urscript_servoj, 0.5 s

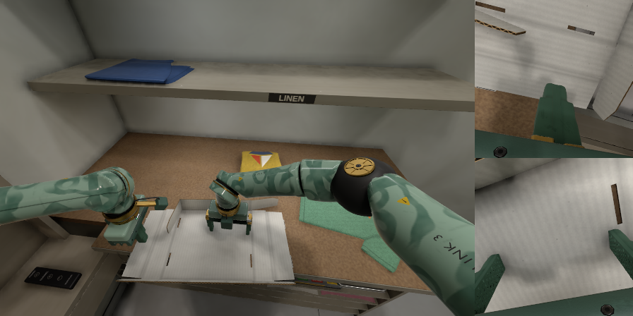R joints 89 -8 -120 65 -105 71 -125, 458 64 15, 0 0 -100, -1 -100 0, 109. L joints 75 67 -89 125 99 -95 3, 368 293 90, 1 1 -100, -100 -9 -1, 0. Torso joints 338. Base. Head 6 40. Camera 149 8 584, 76 7 -64, 10 -100 0
servoj([1.5540, -0.1462, -2.0913, 1.1426, -1.8326, 1.2473, -2.1744]) # right
rq_move(3) # right
servoj([1.3008, 1.1743, -1.5528, 2.1766, 1.7361, -1.6534, 0.0515]) # left
rq_move(255) # left
set_torso([0.338])
set_base([0.000, 0.000, 0.0000])
set_head([0.0981, 0.7014])

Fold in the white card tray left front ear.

servoj([1.5456, -0.1533, -2.0977, 1.1257, -1.8359, 1.2474, -2.1702]) # right
rq_move(2) # right
servoj([1.2186, 1.2915, -1.5975, 2.4284, 1.5976, -1.6456, 0.2032]) # left
set_base([0.000, 0.000, -0.0001])
